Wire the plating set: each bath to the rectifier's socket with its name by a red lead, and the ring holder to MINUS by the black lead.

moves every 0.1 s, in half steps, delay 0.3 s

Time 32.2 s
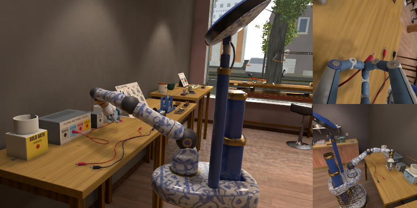C511 R446610653547579539586469459002t500490632i506504629m492506633e474566571

R505492530502460499500
R505494530502460499500t500502499i501500502
R505496530502460499500i502501502m502497498
R504496528502460499500
R505498530503460501500
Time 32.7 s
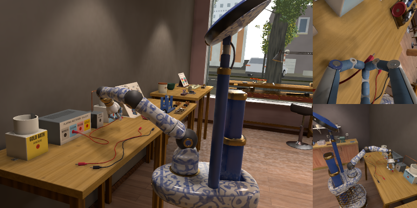C511 R447608662532578554594469490002t500491633i507504630m492507633e479556565

R505498530501460502500m502497499
R505500530500462500500t500501499
R505498530502462499500
R505500530503460501500
R506500530501460502500
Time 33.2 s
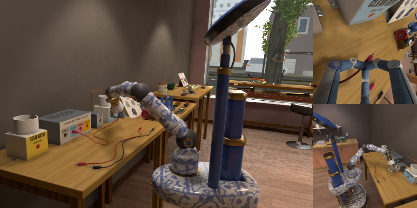C511 R447607670511577563592468523003t500490633i508505631m491507633e487547565

R506500530501460502500
R504500528501460502500i501501501
R504498528501460502500
R505498530501462502500
R505498530501460502500
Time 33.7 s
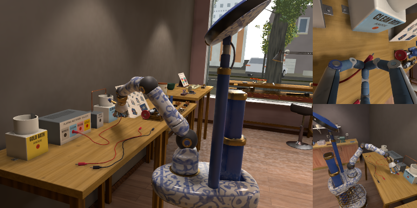C511 R448607678488576564578468553004t500490633i508505631m492506634e497539572

R505498530500460500500
R506498530500460500500
R506500530501460502500
R506500530501460502500
R505500530501460502500
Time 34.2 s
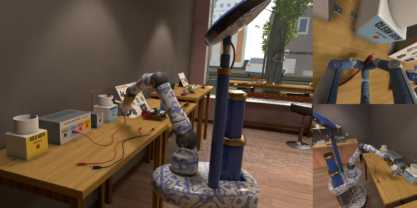C511 R448607686467575556555467577004t500490633i508505631m492506634e511534585

R502502529499460503500
R500504530499460503500
R491512527499462503500
R481520524501466502500
R479522518501476502500
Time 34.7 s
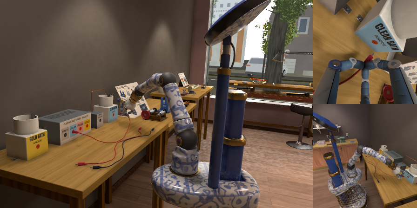C511 R449607693449575542526466591004t500490633i508505631m492506634e522536601

R484518510501484502500
R491510503
R494506502500496500500
hold
hold
